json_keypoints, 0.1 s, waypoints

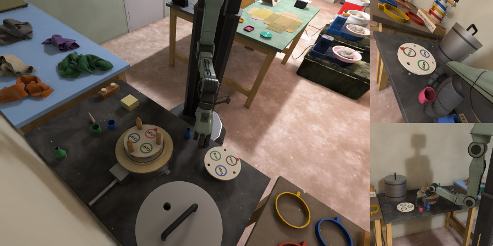R 508 136 55, 0 -1 -100, 98 17 0, 53, tips 20 21 148, 31 93 150, 8 93 150, -13 48 79. Base. Camera 1050 161 816, -61 -14 -78, -32 95 8
{"arm": {"points": [508.4, 136.5, 174.6, 472.2, 129.3, 54.8, 543.8, 142.0, 54.4], "thumb": [19.6, 21.5, 148.4], "index": [30.8, 93.4, 149.6], "middle": [8.5, 93.2, 149.5], "ring": [-13.3, 48.2, 78.6]}, "base": [0.0, 0.0, 0.000]}

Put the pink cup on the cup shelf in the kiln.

{"arm": {"points": [508.3, 136.5, 169.5, 473.3, 129.6, 49.5, 543.2, 141.9, 49.5], "thumb": [19.3, 21.2, 148.6], "index": [30.9, 93.0, 149.6], "middle": [8.5, 92.9, 149.4], "ring": [-13.3, 47.8, 79.5]}, "base": [0.7, 0.0, 0.000]}
